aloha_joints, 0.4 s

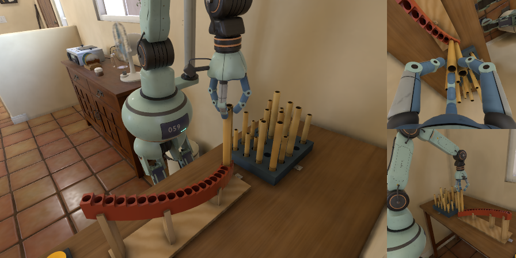R joints 8 10 108 2 55 -131, 423 -53 261, 0 1 -100, -53 85 1, 31, tips 0 -24 146, 20 12 146, -21 12 146. Torso joints 287. Base. Camera 780 -421 520, -69 50 -52, 62 79 -7
[0.132, 0.172, 1.888, 0.035, 0.964, -2.281, 0.22, 0.000, -0.024, 0.146, 0.020, 0.012, 0.146, -0.021, 0.012, 0.146, 0.287, 0.000, 0.000, 0.000]

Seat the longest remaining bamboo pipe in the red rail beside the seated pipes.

[0.068, 0.123, 1.856, 0.024, 1.044, -2.202, 0.28, 0.000, -0.028, 0.146, 0.024, 0.014, 0.146, -0.025, 0.014, 0.147, 0.287, 0.000, 0.000, 0.000]
